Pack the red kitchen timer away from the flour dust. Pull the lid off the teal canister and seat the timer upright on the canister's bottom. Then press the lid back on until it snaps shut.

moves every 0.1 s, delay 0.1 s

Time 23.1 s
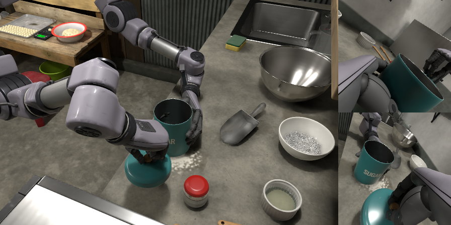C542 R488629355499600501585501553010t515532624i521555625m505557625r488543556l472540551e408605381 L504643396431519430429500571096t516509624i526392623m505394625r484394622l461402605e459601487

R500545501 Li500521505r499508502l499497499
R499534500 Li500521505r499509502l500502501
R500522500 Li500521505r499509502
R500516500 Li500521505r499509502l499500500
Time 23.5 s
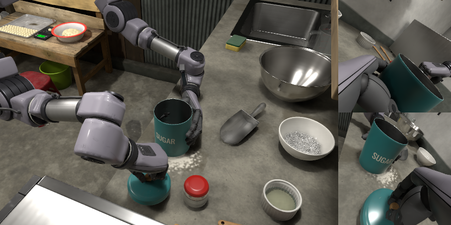C542 R488646355499600500585500553010t515532624i521555625m505557625r488543556l472540551e405609385 L504643396431519430429500571096t516509624i526392623m505394625r484394622l461400604e459601487

R500514501 Li500520505r499508502
R500508500 Li500520505r499508502l500501501
Li500520505r499508502l500502501
Li500521505r499509502
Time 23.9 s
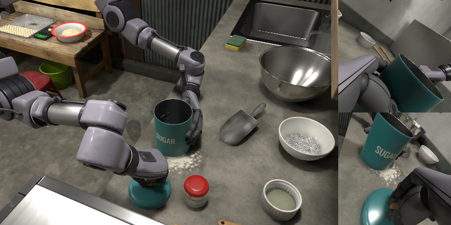C542 R488651355500600500585500553010t515532624i521554625m505557625r488543556l472540551e405609386 L504643396431519430429500571096t516509624i526392622m505394625r484394622l461401605e459601487

Li500521505r499509502l499499499
R500500500 Lt502449500i500520505r499509502l500501500
Li500520505r499509502l499498499
Rt503523491i499488495m500488494 Li500520505r499509502l499497498
Rt500501500i500499500m500499500 Li500520505r499509502
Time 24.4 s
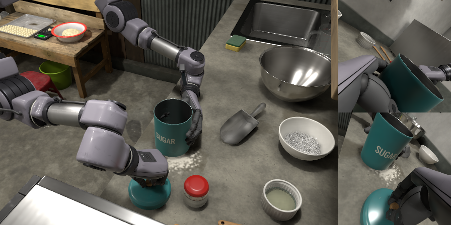C542 R488651355500600500585500553010t515532624i521554625m505557625r488543556l472540551e405609386 L504643396431519430429500571096t515509624i526392622m505394625r484394622l461401604e459601487

Rt500499500i500501500m500501500 Li500520505r499509502l500502501
Li500520505r499509502l500504502
Rt500501500i500501500m500501500 Li501520505r499509502
Rt500501500i500501500m500501500 Li501520505r499509502
